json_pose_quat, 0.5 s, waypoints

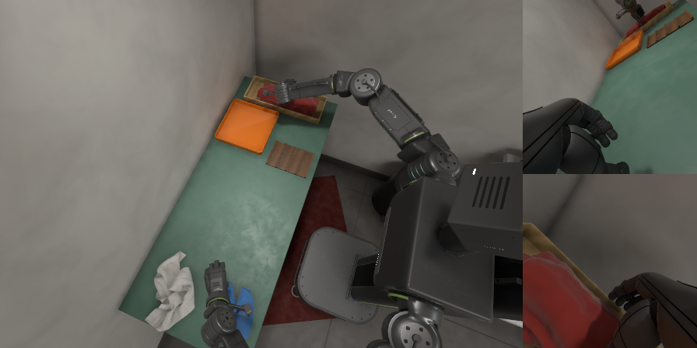R 567 -555 854, 1 -18 -98, 5 -98 18, 78, tips 13 -6 104, 18 84 105, 3 84 105, -11 85 102, -23 81 89. L 514 231 887, 12 -16 -98, -56 80 -20, 27, tips 13 -19 104, 18 -59 105, 4 -59 105, -10 -59 102, -23 -61 92. Base. Camera 383 213 1783, 15 -36 -92, -93 -36 -1
{"right": {"position": [0.567, -0.555, 0.854], "rotation": [0.089, 0.996, 0.026, 0.003], "gripper": 0.078, "thumb": [0.013, -0.006, 0.104], "index": [0.018, 0.084, 0.105], "middle": [0.003, 0.084, 0.105], "ring": [-0.011, 0.085, 0.102], "little": [-0.023, 0.081, 0.089]}, "left": {"position": [0.514, 0.231, 0.887], "rotation": [0.032, -0.299, 0.949, -0.095], "gripper": 0.027, "thumb": [0.013, -0.019, 0.104], "index": [0.018, -0.059, 0.105], "middle": [0.004, -0.059, 0.105], "ring": [-0.010, -0.059, 0.102], "little": [-0.023, -0.061, 0.092]}, "base": [0.000, 0.000, 0.000]}

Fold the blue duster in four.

{"right": {"position": [0.562, -0.536, 0.898], "rotation": [0.051, 0.995, 0.086, 0.004], "ring": [-0.010, 0.084, 0.102], "little": [-0.024, 0.084, 0.087]}, "left": {"index": [0.017, -0.059, 0.105], "middle": [0.003, -0.059, 0.105]}}
